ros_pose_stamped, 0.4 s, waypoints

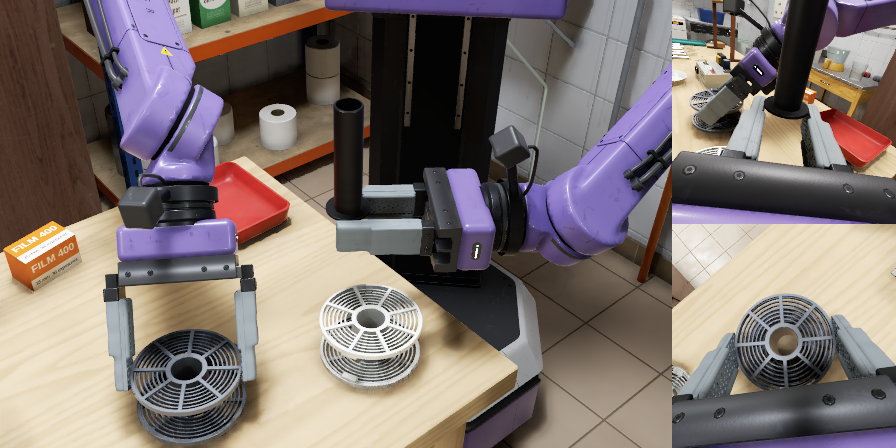R 756 -200 44, 63 14 -76, 22 -98 0, 92. L 623 -79 112, 17 -99 2, -99 -17 0, 38. Camera 1188 -20 539, -79 -10 -61, -12 99 -1
right_pose: {position: {x: 0.7557, y: -0.1999, z: 0.0442}, orientation: {x: -0.933, y: -0.105, z: -0.341, w: 0.038}}
right_gripper: {position: 0.0916}
left_pose: {position: {x: 0.6232, y: -0.0792, z: 0.1123}, orientation: {x: 0.533, y: -0.451, z: 0.548, w: 0.461}}
left_gripper: {position: 0.0381}

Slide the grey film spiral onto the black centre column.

right_pose: {position: {x: 0.7402, y: -0.1870, z: 0.1158}, orientation: {x: -0.930, y: -0.126, z: -0.341, w: 0.046}}
right_gripper: {position: 0.0820}
left_pose: {position: {x: 0.6230, y: -0.0791, z: 0.1126}, orientation: {x: 0.533, y: -0.450, z: 0.548, w: 0.461}}
left_gripper: {position: 0.0281}
